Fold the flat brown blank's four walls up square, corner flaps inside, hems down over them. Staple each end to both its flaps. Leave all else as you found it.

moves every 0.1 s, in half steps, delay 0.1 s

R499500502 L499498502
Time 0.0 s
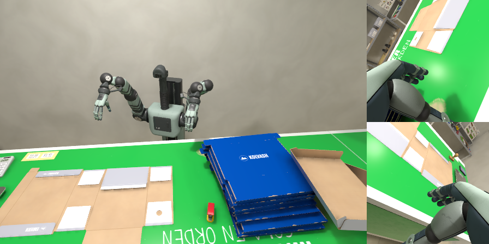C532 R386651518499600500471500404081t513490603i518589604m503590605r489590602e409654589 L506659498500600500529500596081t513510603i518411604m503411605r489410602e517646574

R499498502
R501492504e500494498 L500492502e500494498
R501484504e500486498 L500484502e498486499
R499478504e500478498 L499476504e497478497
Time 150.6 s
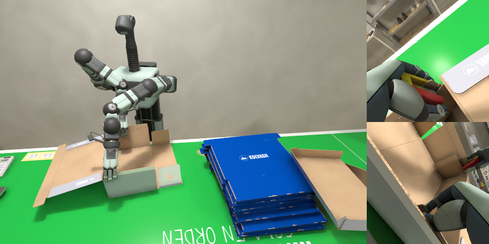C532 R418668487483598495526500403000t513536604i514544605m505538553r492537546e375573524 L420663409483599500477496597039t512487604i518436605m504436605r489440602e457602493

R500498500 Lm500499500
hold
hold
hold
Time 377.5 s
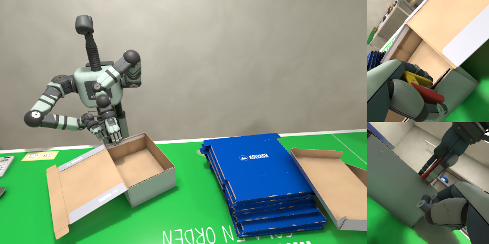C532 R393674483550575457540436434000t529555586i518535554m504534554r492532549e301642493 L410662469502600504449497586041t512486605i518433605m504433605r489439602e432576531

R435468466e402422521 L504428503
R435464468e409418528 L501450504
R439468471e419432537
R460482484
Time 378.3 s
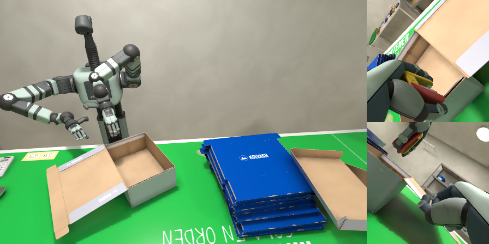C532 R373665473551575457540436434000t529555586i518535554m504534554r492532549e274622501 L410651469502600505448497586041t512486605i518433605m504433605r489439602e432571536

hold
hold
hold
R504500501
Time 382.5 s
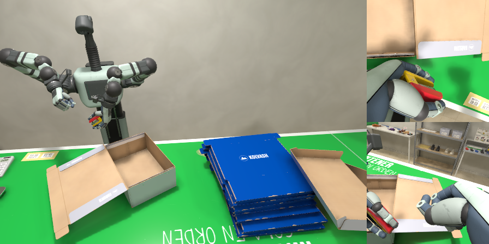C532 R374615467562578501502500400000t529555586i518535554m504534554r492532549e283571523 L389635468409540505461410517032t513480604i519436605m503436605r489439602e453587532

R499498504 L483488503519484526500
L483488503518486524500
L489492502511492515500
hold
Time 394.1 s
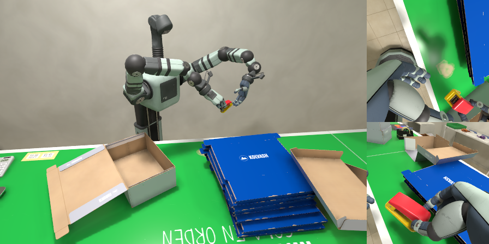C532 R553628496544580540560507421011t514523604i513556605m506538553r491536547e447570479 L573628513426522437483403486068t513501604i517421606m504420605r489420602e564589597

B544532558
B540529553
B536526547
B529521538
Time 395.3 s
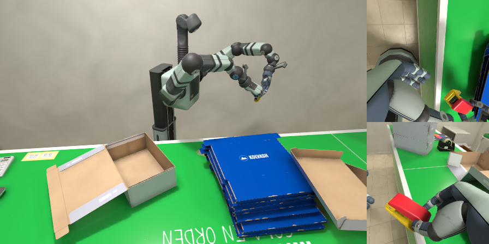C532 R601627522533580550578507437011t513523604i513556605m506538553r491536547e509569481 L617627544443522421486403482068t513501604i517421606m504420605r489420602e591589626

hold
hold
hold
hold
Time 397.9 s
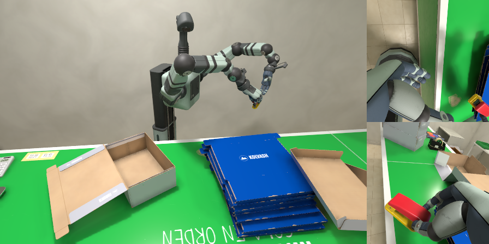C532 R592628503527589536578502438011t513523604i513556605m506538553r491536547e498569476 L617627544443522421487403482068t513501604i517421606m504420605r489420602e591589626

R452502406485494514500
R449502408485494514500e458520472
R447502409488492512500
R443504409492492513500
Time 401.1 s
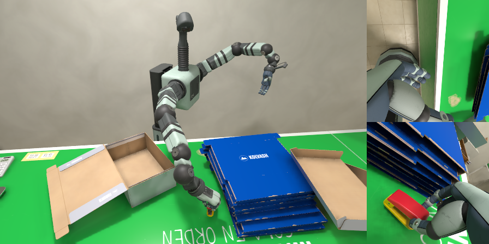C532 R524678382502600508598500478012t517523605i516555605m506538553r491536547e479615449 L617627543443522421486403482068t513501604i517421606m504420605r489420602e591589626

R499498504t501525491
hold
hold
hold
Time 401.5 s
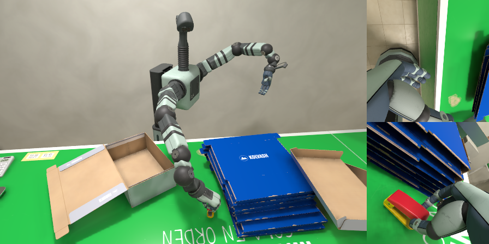C532 R525679382502600507597499478011t517523605i516556605m506538553r491536547e479616449 L617627544443522421487403482068t513501604i517421606m504420605r489420602e591589626

hold
R499496506
R499494508
hold
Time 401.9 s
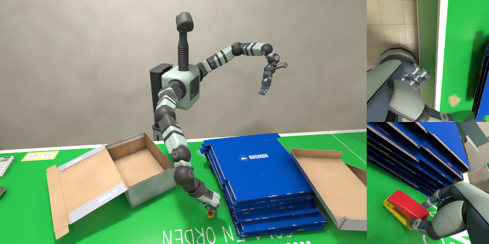C532 R525679382502600507597499478011t516523605i516556605m506538553r491536547e479616449 L617627543443522421487403482068t513501604i517421606m504420605r489420602e591589626

R499496506
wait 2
R499498504
R499502506
R499506506
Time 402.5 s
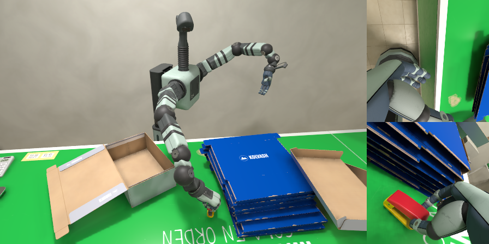C532 R525679382502600507597499478011t516523605i516556605m506538553r491536547e478615449 L617627543443522421487403482068t513501604i517421606m504420605r489420602e591589626

R499506504
R497506504
R499506504
R499506504
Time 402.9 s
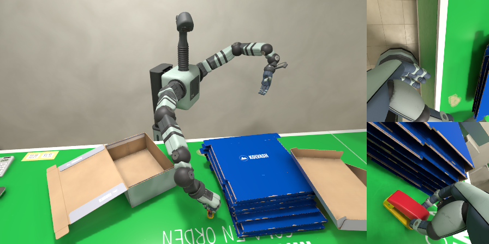C532 R525681382502600507597499478011t516523605i516556605m506538553r491536547e478616449 L617627543443522421487403482068t513501604i517421606m504420605r489420602e591589626

R499506506
R497506506
R497508504
R499494504
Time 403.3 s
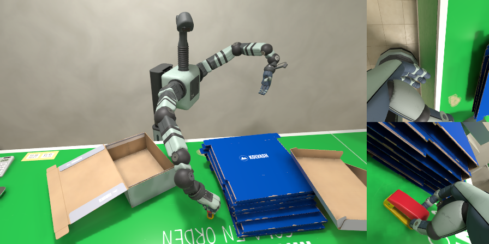C532 R525683382502600507597499478011t516523605i516556605m506538553r491536547e478617449 L617627544443522421487403482068t513501604i517421606m504420605r489420602e591589626

hold
hold
hold
hold
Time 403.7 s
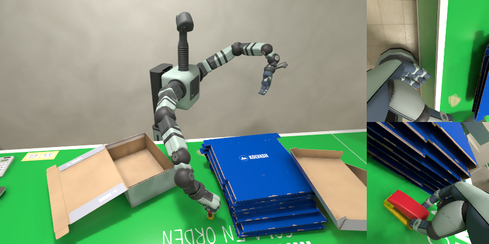C532 R525683382502600507597499478011t516523605i516556605m506538553r491536547e478617449 L617627543443522421487403482068t513501604i517421606m504420605r489420602e591589626

hold
R497498504t501514496i499485495
Rt500501500i500499500
Rt500499500i501500500
Ri501501500
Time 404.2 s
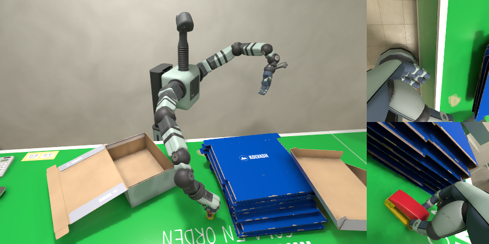C532 R525683382502600507597499478013t516521605i515557605m506538553r491536547e478617449 L617627543443522421487403482068t513501604i517421606m504420605r489420602e591589626

Rt500499500i501500500
Ri501500500
Rt500496500i501504500
Rt498492499i499509500m500499504r500499504
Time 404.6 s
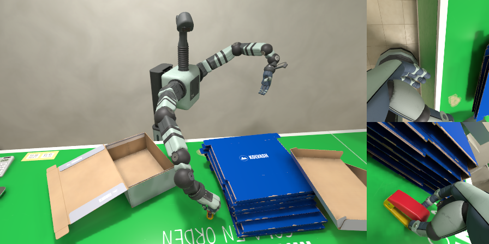C532 R525683382502600507597499478016t516520605i517558606m506538553r491536547e478617449 L617627543443522421487403482068t513501604i517421606m504420605r489420602e591589626

Rt497493500i497508500m500499506r501497505
Rt497497500i497504500m500499506r501498505
Ri498499500m499500505r500499505
Ri499498500r500500504
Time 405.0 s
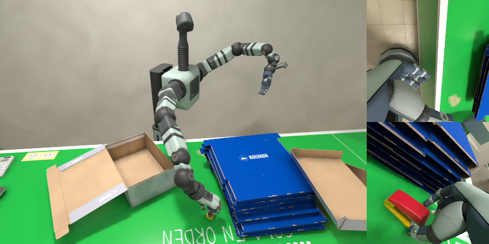C532 R525683382502600507597499478026t514513605i514566606m506536559r492534552e478617449 L617627543443522421487403482068t513501604i517421606m504420605r489420602e591589626

R499496504i499499500m500500502e500496500
Re498490502
Rm500500501
R499498506500498500500
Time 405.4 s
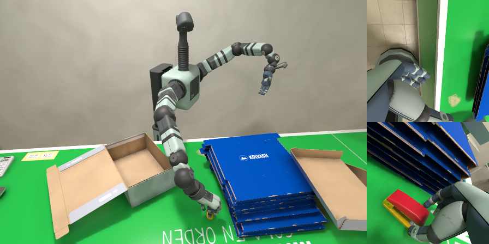C532 R525683382502600508597499478024t513514605i513565606m505536562r492534555e478616449 L617627543443522421487403482068t513501604i517421606m504420605r489420602e591589626

R499498504
Re506502501
R499496504498500500500e513510498
R499496506e516518499
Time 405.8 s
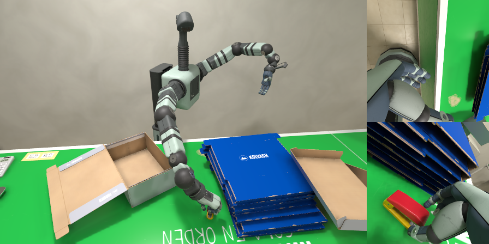C532 R525683382502600507598499478024t513514605i513565606m505536562r492534555e478616449 L617627543443522421487403482068t513501604i517421606m504420605r489420602e592589626

R500484510e511510498
R501470508
R499450506
R497436508
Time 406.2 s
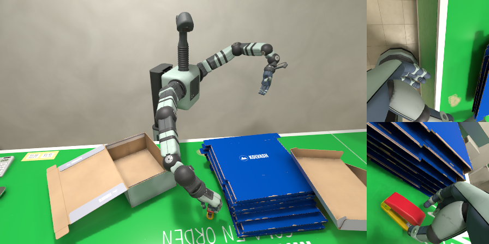C532 R525679382502600507598500478024t513514605i513565606m505536562r492534555e480616449 L617627543443522421487403482068t513501604i517421606m504420605r489420602e591589626

R489426518
R482422531
R471424548500498500500
R454432563
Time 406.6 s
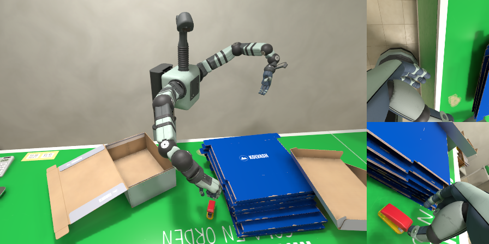C532 R522663386503600507598499478024t513514605i513565606m505536562r492534555e477604451 L617627543443522421487403482068t513501604i517421606m504420605r489420602e591589626

R443446571498494502500
R440460577492484501500
R437472580488478500500e508434544
R437480582488474500500e532448536
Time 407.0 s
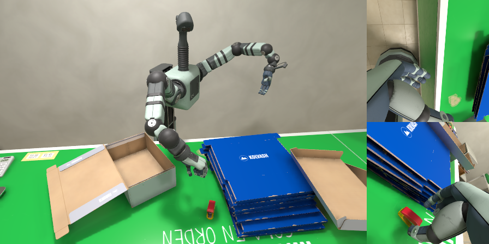C532 R510653402503600502599497486024t513514605i513565606m505536562r492534555e472582462 L617627544443522421487403482068t513501604i517421606m504420605r489420602e591589626

R436486586487474502500e533456534
R436490588487474502500e520460536
R434494588488472500500e504466535
R432500585488472500500e497472530
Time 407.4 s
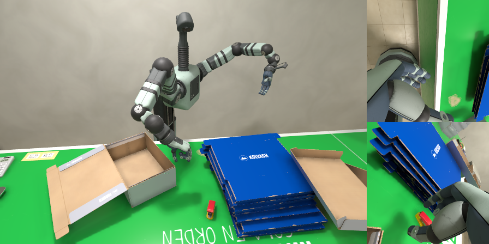C532 R496649420504600492600496504024t513514605i513565606m505536562r492534555e478571471 L617627543443522421487403482068t513501604i517421606m504420605r489420602e591589626

R432506585488472500500
R434508584488474500500
R437512582487474502500e488482524
R436518584487472502500e484486522
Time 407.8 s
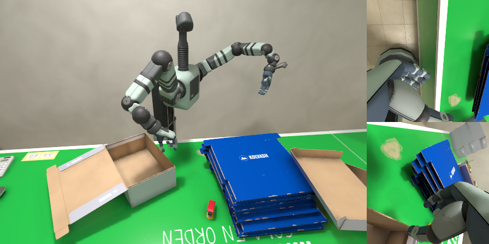C532 R481650438508598482597496522024t513514605i513565606m505536562r492534555e477565477 L617627544443522421487403482068t513501604i517421606m504420605r489420602e591589626

R434524586488472500500
R436532584488472500500
R452530565490478500500
R476516532
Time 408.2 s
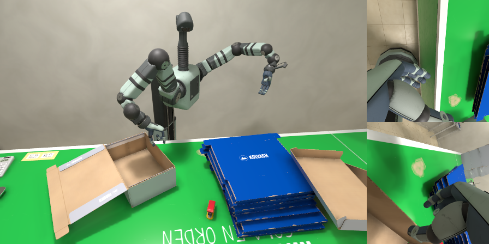C532 R469656455513596474592499540024t513514605i513565606m505536562r492534555e473564479 L617627544443522421487403482068t513501604i517421606m504420605r489420602e591589626

hold
R500500502502498502500
hold
R495510503t500504500i500496500
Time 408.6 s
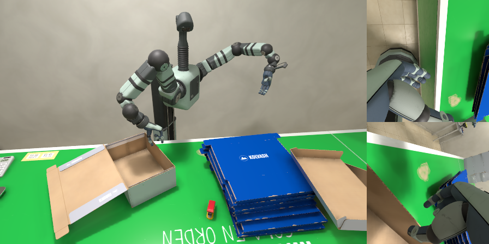C532 R468657457513596473590500543024t513514605i513565606m505536562r492534555e473565478 L617627543443522421487403482068t513501604i517421606m504420605r489420602e592589626

R491532503t500504499i500496499
R494544501t500509499i501491499m500500498r500500498
R496544499t500502500i500497500m500501500r500500501
R498532502t499503500i499497500m500500501r500500501
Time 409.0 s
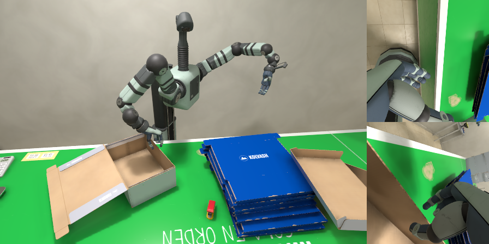C532 R467664457513596473590500543015t513520604i513558605m505536561r492534554e472568474 L617627544443522421487403482068t513501604i517421606m504420605r489420602e591589626

R499514504t500501500i500498500m500500501r500500501
Rt500508498i501492498m500500499r500500498
R499498504t500501500i500499500m500500501r499500500
Rt500502501i500498501m500500501r500500501
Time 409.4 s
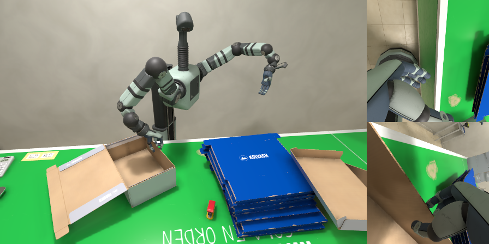C532 R467668457512596474590500543009t513524603i514554604m505537562r492534554e471571472 L617627544443522421487403482068t513501604i517421606m504420605r489420602e591589626

Rt499501501i499499501m500500501r500500501
Rt500503500i500496500
Rt500505500i500495500
Ri500495500
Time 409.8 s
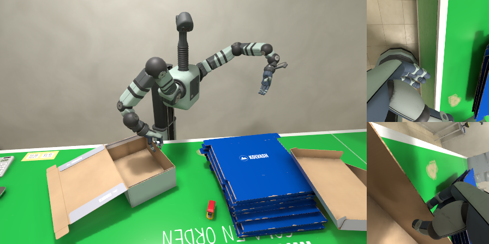C532 R467668457512596474590500543006t513526604i513552605m505536563r492534556e471571472 L617627543443522421487403482068t513501604i517421606m504420605r489420602e591589626

Rt500504500i501495500
Rt500504500
Rt500504500i500500499
Rt500504500i500501500
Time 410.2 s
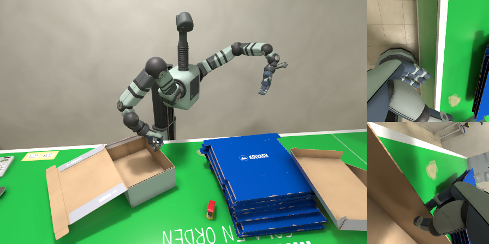C532 R467668457512596474590500543000t513530604i514548606m505536563r492534556e471571472 L617627544443522421487403482068t513501604i517421606m504420605r489420602e591589626

Rt500504500
Rt500505500
Rt500502499i500497499
R497498493500502500500t500506497i501491497m500500498r500500499
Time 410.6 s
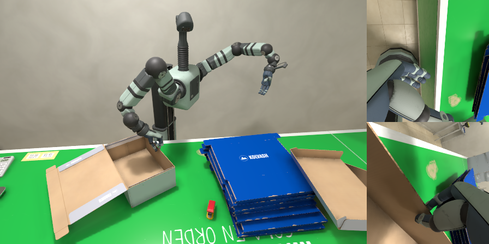C532 R467668457512596473590500543000t513535605i514549606m505537563r492534556e471571472 L617627543443522421487403482068t513501604i517421606m504420605r489420602e591589626

R496496479500508500500t501511495i502486495m500500497r500500497
R493496462498512500500t501513495i502486495
R490498452498514500500m500500497
R489498445500516500500r500500498
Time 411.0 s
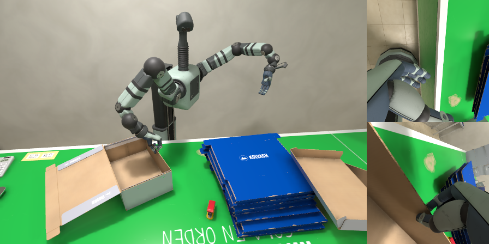C532 R466667450511596473593500537000t513536604i514546605m505537560r492534553e469571472 L617627544443522421487403482068t513501604i517421606m504420605r489420602e591589626

R488498441500518500500m500500497r500500498
R487498437498520500500r500500498e482516489
R485498434498520500500e489522482
R486498432498520500500m500500497r500500498e489526480
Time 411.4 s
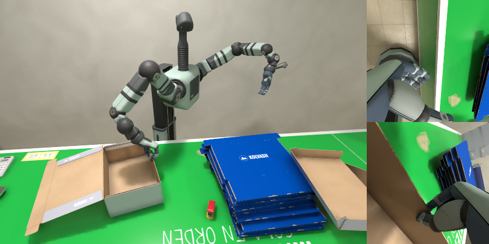C532 R463667437507596472597500524000t513536604i514546605m505537557r492534551e464574471 L617627544443522421487403482068t513501604i517421606m504420605r489420602e592589626

R485498434498520500500e489526482
R485496438498518500500e489526482
R484496442498516500500m500501498r500501498e489526484
R484498451498514500500e490524486
